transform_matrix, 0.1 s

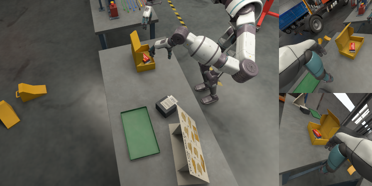R 650 -324 959, 8 12 -99, 64 75 15, 84, tips 21 6 154, 30 110 155, 6 110 155. L 706 308 1158, 0 -6 -100, -86 51 -3, 94, tips 21 0 153, 34 -113 154, 9 -116 154. Base. Camera 1012 1292 2149, -7 -58 -81, -97 23 -8
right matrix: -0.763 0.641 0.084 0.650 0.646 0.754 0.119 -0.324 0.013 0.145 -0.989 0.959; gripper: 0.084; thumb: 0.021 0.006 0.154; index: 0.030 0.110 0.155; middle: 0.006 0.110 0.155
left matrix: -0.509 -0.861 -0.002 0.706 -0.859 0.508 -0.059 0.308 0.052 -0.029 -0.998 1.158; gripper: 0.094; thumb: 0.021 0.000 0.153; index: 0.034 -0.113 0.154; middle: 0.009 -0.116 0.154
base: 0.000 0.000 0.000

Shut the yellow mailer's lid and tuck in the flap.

right matrix: -0.816 0.574 0.063 0.671 0.577 0.808 0.119 -0.315 0.017 0.134 -0.991 0.958; thumb: 0.021 0.005 0.153
left matrix: -0.429 -0.901 -0.062 0.733 -0.902 0.431 -0.031 0.246 0.055 0.043 -0.998 1.157; gripper: 0.075; thumb: 0.021 -0.011 0.153; index: 0.034 -0.102 0.154; middle: 0.009 -0.105 0.154
